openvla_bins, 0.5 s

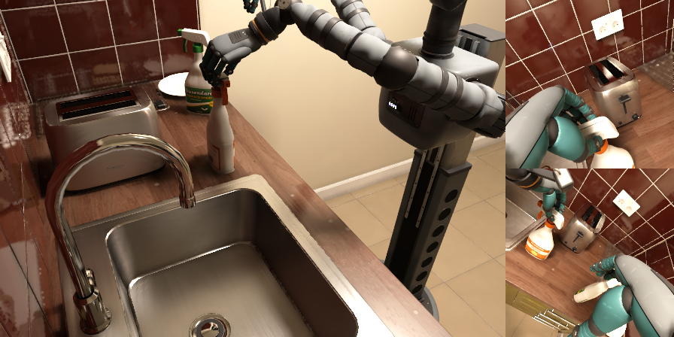R 49 -437 1102, 0 81 59, -90 26 -35, 96, tips 15 -12 123, 21 106 124, 4 106 125, -13 107 122, -28 104 102. L -85 -221 967, -32 61 73, 89 -7 45, 20, tips 15 -28 124, 21 -63 126, 4 -63 125, -12 -61 122, -28 -63 109. Camera 653, 0 -81 -59

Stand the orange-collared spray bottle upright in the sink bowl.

128 128 128 128 128 128 255 128 128 128 128 128 128 128 128 128 128 128 128 128 128 128 128 117 118 128 128 128 6 130 113 119 128 138 124 128 133 126 129 132 126 129 130 127
